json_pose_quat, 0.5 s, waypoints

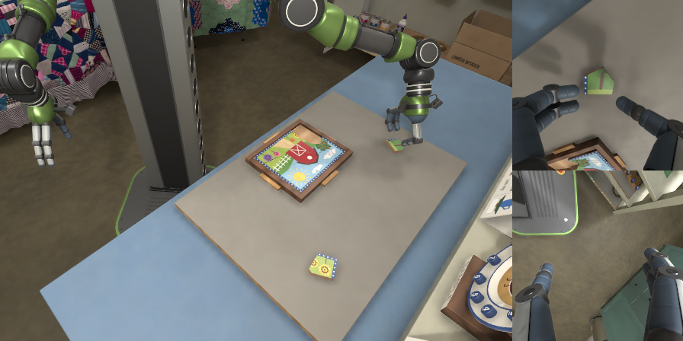R 237 -195 834, 24 4 -97, 96 12 24, 126, tips 0 -75 146, 12 74 147, -12 74 147. L 136 772 857, 0 -2 -100, 97 24 0, 47, tips 0 33 130, 12 -31 131, -12 -31 131. Base. Camera 848 351 1496, -65 1 -76, -4 100 5
{"right": {"position": [0.237, -0.195, 0.834], "rotation": [0.078, 0.658, 0.743, 0.093], "gripper": 0.126, "thumb": [0.000, -0.075, 0.146], "index": [0.012, 0.074, 0.147], "middle": [-0.012, 0.074, 0.147]}, "left": {"position": [0.136, 0.772, 0.857], "rotation": [0.006, 0.616, 0.788, -0.006], "gripper": 0.047, "thumb": [0.000, 0.033, 0.130], "index": [0.012, -0.031, 0.131], "middle": [-0.012, -0.031, 0.131]}, "base": [0.000, 0.000, 0.000]}

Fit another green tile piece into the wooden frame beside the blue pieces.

{"left": {"position": [0.134, 0.777, 0.825], "rotation": [0.000, 0.604, 0.797, -0.002], "middle": [-0.012, -0.031, 0.130]}}
